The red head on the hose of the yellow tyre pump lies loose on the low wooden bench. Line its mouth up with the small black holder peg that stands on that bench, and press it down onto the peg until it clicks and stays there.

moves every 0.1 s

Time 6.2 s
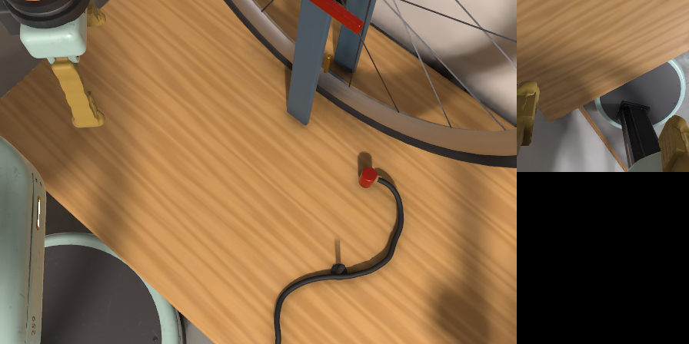C571 R456643322500600500508500400100e435560283

hold
R500502500
R500506500e500506500
R500513500e500514499
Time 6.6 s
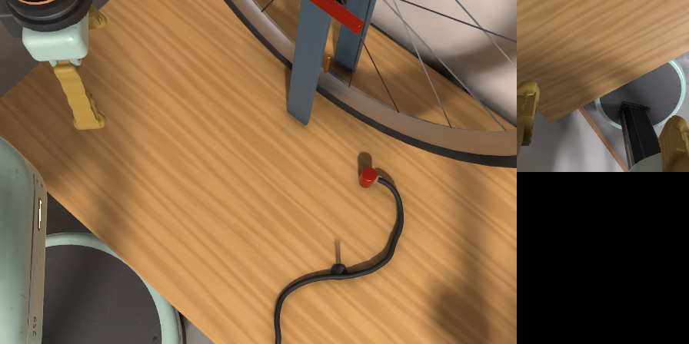C571 R456644322500600500508500400100e435561283

R500519500e500520499
R500523500e500522500
R500527500e501523502
R500525500e501522501
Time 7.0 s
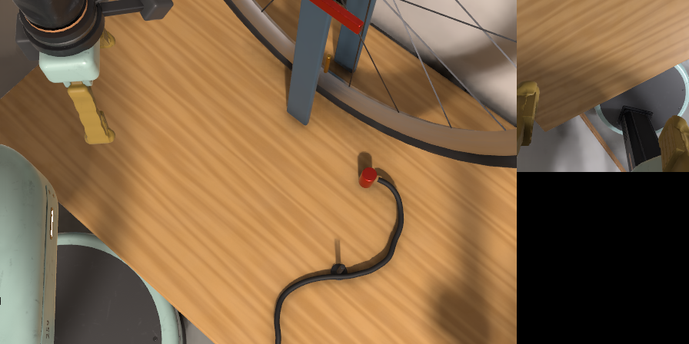C571 R456656322500600500508500400100e436570283

R500522499e500521500
R500520499e500521499
R500521500e500521500
R500521500e500521500
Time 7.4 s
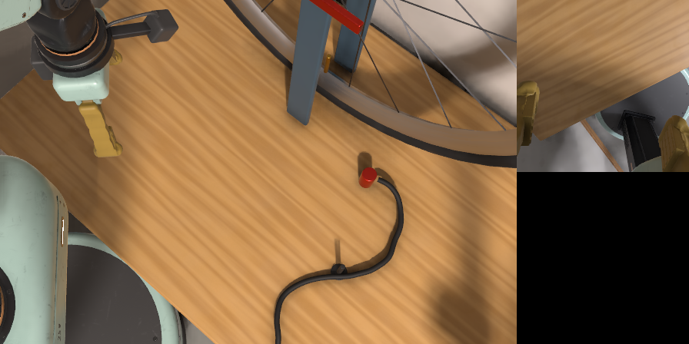C571 R456665322500600500508500400100e436579283

R500521500e500521500
R500520500e500521500
R500520500e500521500
R500520500e500521500
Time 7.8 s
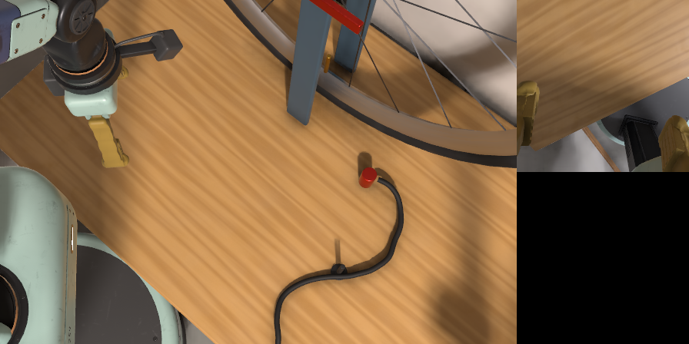C571 R456674322500600500508500400100e436588283

R500520500e500521500
R500521500e500521500
R500518500e499520499
R500513499e499518497
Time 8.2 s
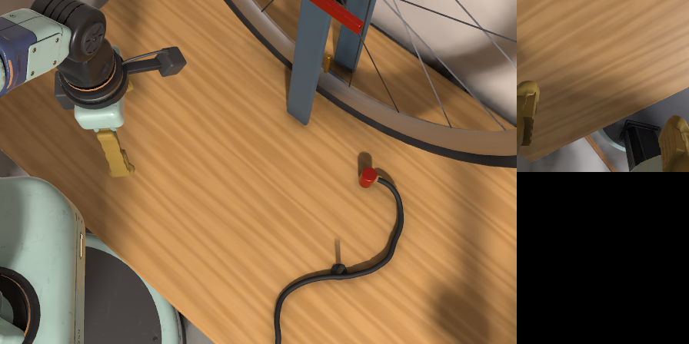C571 R456682322500600500508500400100e436597283

R500506499e499511498
R500502500
hold
hold
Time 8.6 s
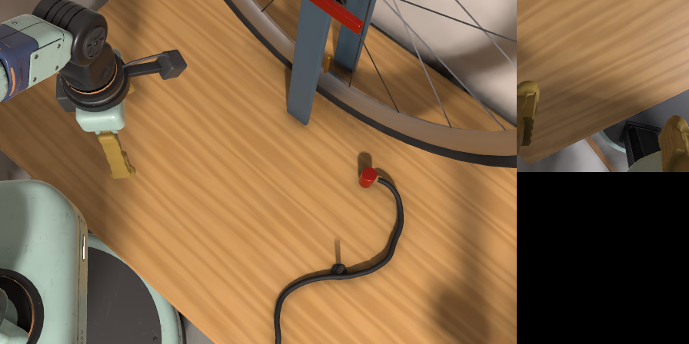C571 R456683322500600500508500400100e435600283

hold
R514503499500500497460
R529507498500501494460
R541510498500502492460
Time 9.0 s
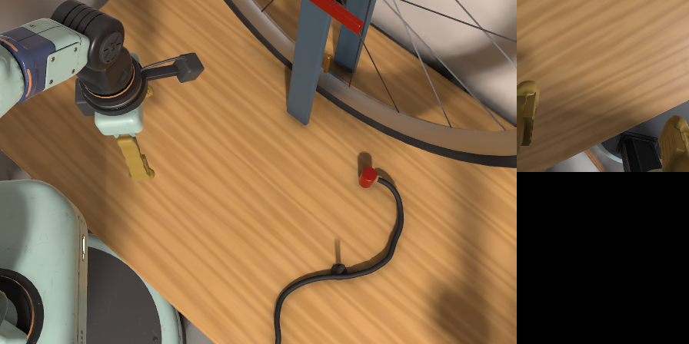C571 R464685322505600500507499400100e437601284

R547511498501502491500
R551512497501501489500
R553512497500501488460
R553511497500502488478
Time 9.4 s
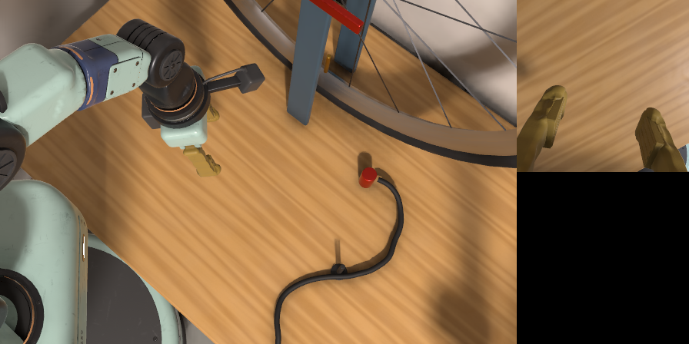C571 R485690321518598500505499400060e445605287

R553511497501502488500
R553512497501502488500
R553512497500502487500
R552513497500501487500
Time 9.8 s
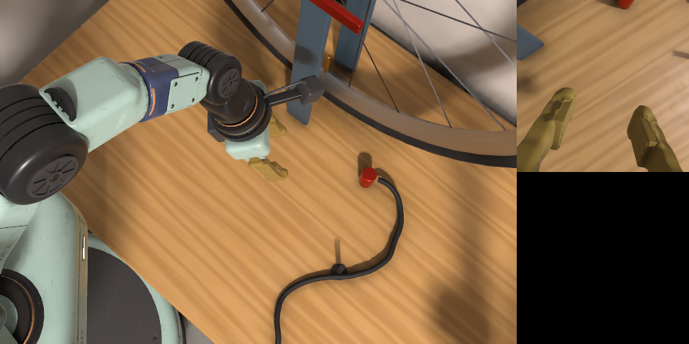C571 R508695319534594499502499400046e454612290

R551514498501501488500
R549515498501502488500
R546516498500502488500
R538516498500501489500
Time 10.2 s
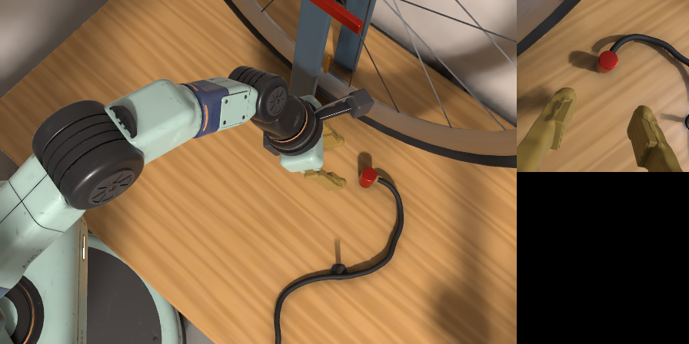C571 R527702318547588499500499400046e463624292

R530515498501501489500
R521512499501501490500
R513509501501501491500
R506505501
